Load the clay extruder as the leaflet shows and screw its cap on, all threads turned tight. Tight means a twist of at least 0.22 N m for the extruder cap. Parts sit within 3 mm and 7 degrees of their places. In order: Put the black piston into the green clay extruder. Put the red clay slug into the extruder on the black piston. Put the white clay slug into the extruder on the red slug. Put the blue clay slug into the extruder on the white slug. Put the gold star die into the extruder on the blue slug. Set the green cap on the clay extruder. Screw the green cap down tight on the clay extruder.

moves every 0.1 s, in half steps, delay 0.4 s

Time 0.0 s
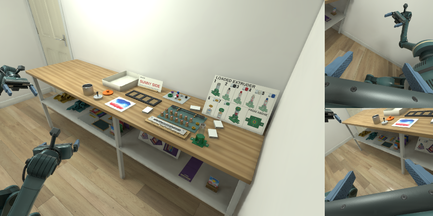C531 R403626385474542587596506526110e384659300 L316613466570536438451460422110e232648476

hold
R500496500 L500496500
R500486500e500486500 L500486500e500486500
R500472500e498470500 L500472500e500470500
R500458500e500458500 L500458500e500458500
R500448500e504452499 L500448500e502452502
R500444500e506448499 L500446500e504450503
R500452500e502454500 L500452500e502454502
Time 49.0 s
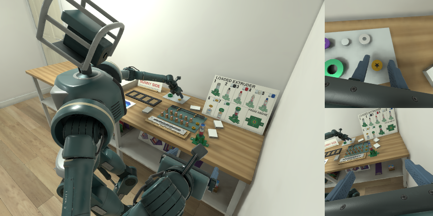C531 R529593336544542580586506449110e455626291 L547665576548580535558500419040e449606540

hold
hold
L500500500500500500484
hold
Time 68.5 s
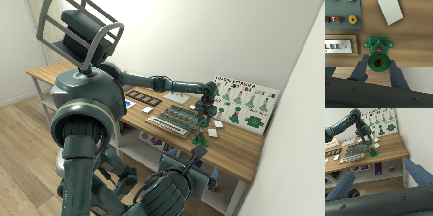C531 R529593336544542580586506449110e455626291 L564641447501600500561499421044e503601487

L500502498502608500500
L500502498502608500500e500500500
L500502498502608500500
L500502498502608500500
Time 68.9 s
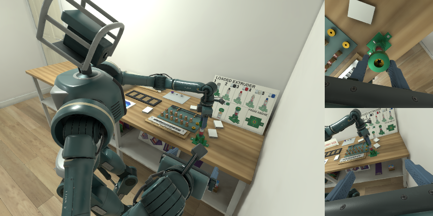C531 R529593336544542580586506449110e455626291 L564641447500600500478500402044e503597489

L500502498502608500500
L500502498502610502500
L499502496500608502500
L497502496500608502500
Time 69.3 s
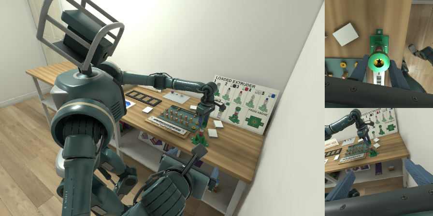C531 R529593336544542580586506449110e455626291 L564641447500600500416500446044e503596489

L498502498500608502500
L498502498500610502500
L498502498500608502500
L498502498502606502500
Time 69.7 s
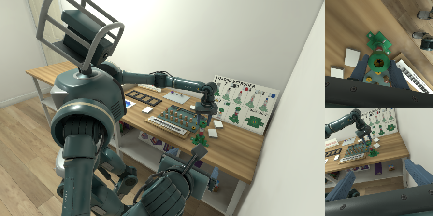C531 R529593336544542580586506449110e455626291 L565641447500600500401500512044e504595489

L498502498502608502500
L498502498503608504500
L498502498503602504500
L498502498502564502500
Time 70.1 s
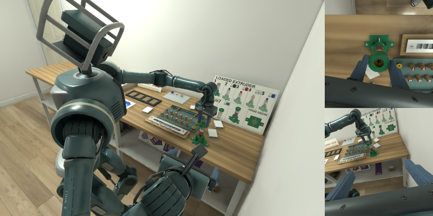C531 R529593336544542580586506449110e455626291 L565641447501600499439501579044e504593490

L498502498502524500511
hold
hold
L500498500502500500500
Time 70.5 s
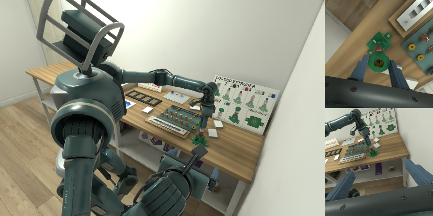C531 R529593336544542580586506449110e455626291 L565641447500600499511501599044e504591490

L500498502502492500500e500506498
L500500500500456500500
L500502500498418500500
L500500500500396500500
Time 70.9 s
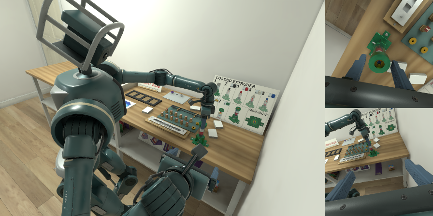C531 R529593336544542580586506449110e455626291 L564641446500600499521500598055e504591490

L500498500500394498500
L500500500500394498500
L500500502498392498500
L500500500498390500500
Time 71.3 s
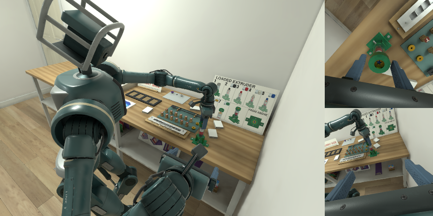C531 R529593336544542580586506449110e455626290 L564641447500600500481500598055e504593490

L500500500500392500500
L500500498500394500500
L500500500500392498500e498514498
L500500500500392498500
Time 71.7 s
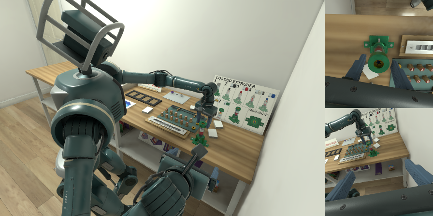C531 R529593336544542580586506449110e455626290 L564641447500600500423500564055e504594490

L500500500500392498500
L500500500498394498500
L500502500498392500500
L500500500500392500500
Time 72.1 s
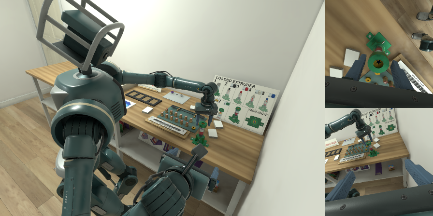C531 R529593336544542580586506449110e455626290 L564641447500600500400500491055e504595489

L500500500500392500500
L500500500500392498500
L500500500500392498500
L500500498500392498500
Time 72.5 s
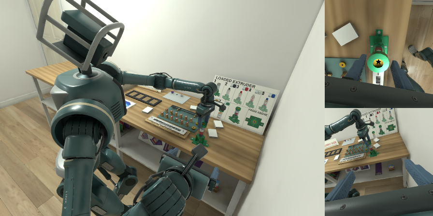C531 R529593336544542580586506449110e455626291 L564641447500600500436500423055e503597489

L500500498498392500500e499514492
L500500500498392500500
L500500500500392500500
L500500500500394500500
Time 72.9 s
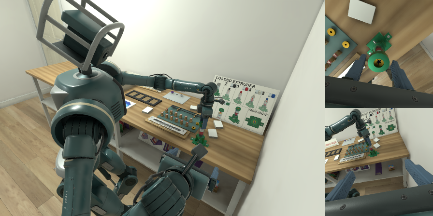C531 R529593336544542580586506449110e455626291 L564641447500600500509500400055e503599488

L500498500500392498500
L500500502500394498500
L500500500500400500500
L500500498500438500500e499512490
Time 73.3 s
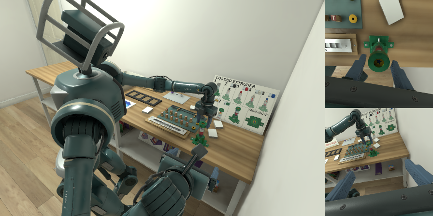C531 R529593336544542580586506449110e455626291 L564641447500600500577500436055e503601487

L500500498500476500500
hold
L500500502500500500500
L500500502500500500478
